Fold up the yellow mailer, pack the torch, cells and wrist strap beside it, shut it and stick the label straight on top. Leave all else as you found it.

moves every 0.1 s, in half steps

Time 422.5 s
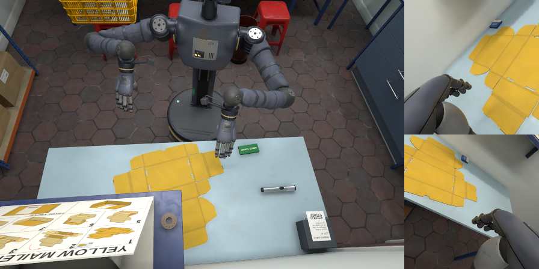C563 R436722406500600500488500401096t515488623i521606624m504606625r487607622l472604602e383708479 L534723355500600500512500599096t515512623i521394624m504394625r487393622l472396602e607707405

hold
B500500498
B500500492
B500500483
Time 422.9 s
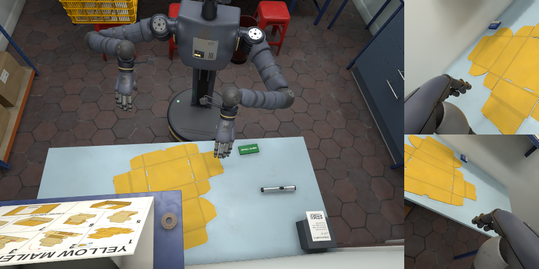C563 R435722407500600500487500401096t515488623i521606624m504606625r487607622l472604602e383708480 L533723355500600500513500599096t515512623i521394624m504394625r487393622l472396602e606707405

B500500474
R498500501 B500500467
L496500502 B500500460
R499500503 B500500452
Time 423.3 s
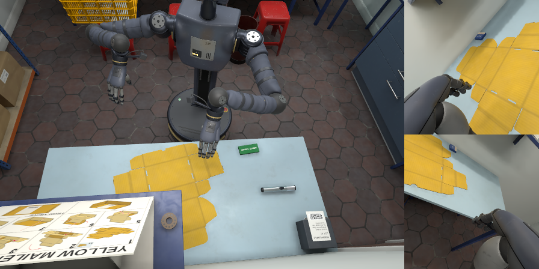C563 R426722416500600500478500403096t515488623i521606624m504606625r487607622l472604602e381708493 L518723355500600500522500598096t515512623i521394624m504394625r487393622l472396602e596707397

B500500446
L498498501 B500500440
R498500501 B500500435
B500500430
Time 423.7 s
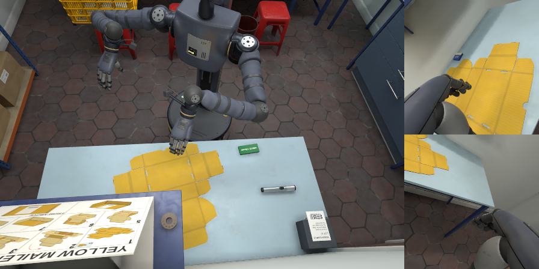C563 R409722438500600500458500409096t515488623i521606624m504606625r487607622l472604602e382708520 L487723359500600500542500591096t515512623i521394624m504394625r487393622l472396602e574707385

L500500500 B500500427
B500500423
B500500421
B500500419
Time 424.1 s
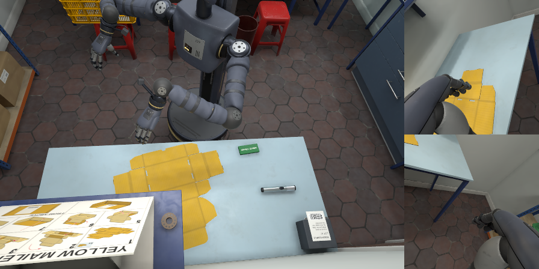C563 R398722462500600500440500420096t515488623i521606624m504606625r487607622l472604602e389708552 L457723369500600500560500580096t515512623i521394624m504394625r487393622l472396602e545707376

B500500418
R501498502 B500500418
B500500420
B500500422
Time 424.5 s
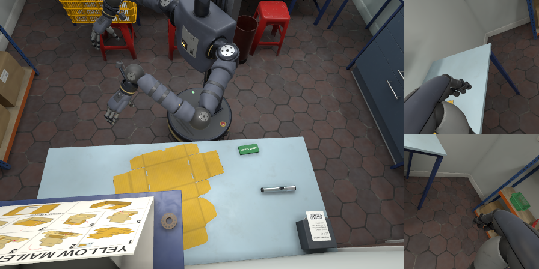C563 R391722495500600500422500437096t515488623i521606624m504606625r487607622l472604602e405707584 L425723389500600500578500563096t515512623i521394624m504394625r487393622l472396602e512707374

L500498500 B500500424
B500500427
B500500432
B500500437
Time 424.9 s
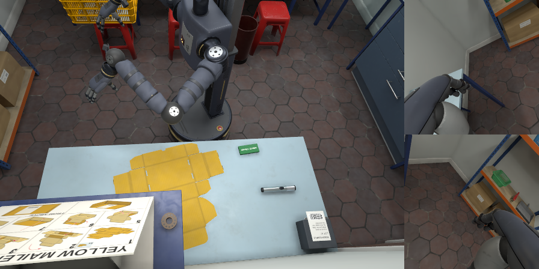C563 R392722524500600500410500456096t515488623i521606624m504606625r487607622l472604602e425707608 L402723414500600500590500544096t515512623i521394624m504394625r487393622l472396602e483707380

L502500499 B500500442
R501500497 B500500448
B500500455
L501500497 B500500463
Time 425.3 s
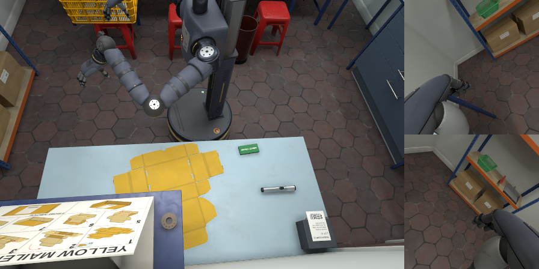C563 R397722547500600500404500473096t515488623i521606624m504606625r487607622l472604602e443708622 L387723436500600500596500527096t515512623i521394624m504394625r487393622l472396602e463707388

B500500471
B500500478
R499500498 B500500486
R498500496 L501500497 B501500494
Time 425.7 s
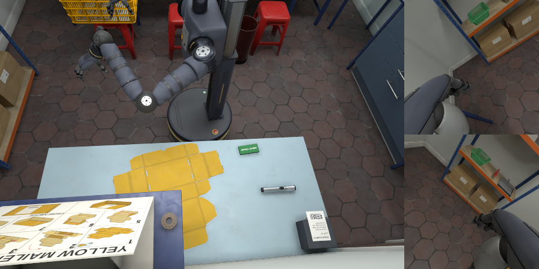C563 R400722554500600500402500479096t515488623i521606624m504606625r487607622l472604602e451708627 L384723444500600500598500521096t515512623i521394624m504394625r487393622l472396602e455707392

B507500499
B519500500
B534500500
R493504499 L493506499 B546500500
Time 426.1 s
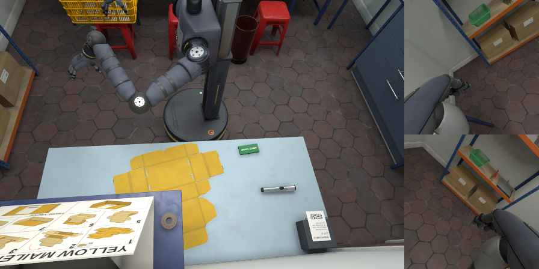C563 R390722551500600500402500479096t515488623i521606624m504606625r487607622l472604602e444708625 L374722442500600500598500521096t515512623i521394624m504394625r487393622l472396602e447707390

B554500500
B558500499
B557500499
B552500499
